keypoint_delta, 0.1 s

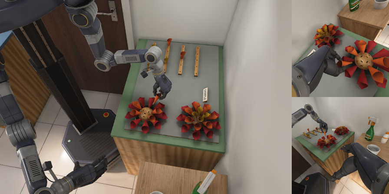R -274 892 289, -4 72 70, 98 -10 16, 96, tips 15 -12 123, 21 106 124, 4 106 125, -13 107 122, -28 104 102. L 23 950 652, -29 96 -4, -78 -22 58, 8, tips 15 -30 124, 15 -62 125, 6 -45 63, -10 -43 56, -22 -42 51. Base. Camera 1066, -4 83 56, 100 5 0

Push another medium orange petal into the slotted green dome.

L494508493502500490490497501t500493498i501507498m500500500r500500500l500500500 B500500500
